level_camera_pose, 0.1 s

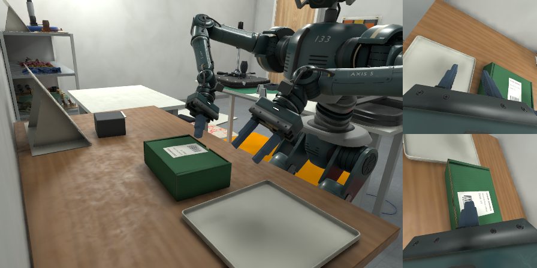R 0 285 790, -12 67 -74, -70 -58 -41, 0. L 109 234 554, -65 68 -34, -60 -20 77, 55. Base. Camera 399, 1 34 94, 100 -3 0
R500571447488567426430442459000 L527559388435568466440480577055 B500500500

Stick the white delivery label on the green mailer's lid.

R497576446488568427429443459000 L527558388434568466440480577055
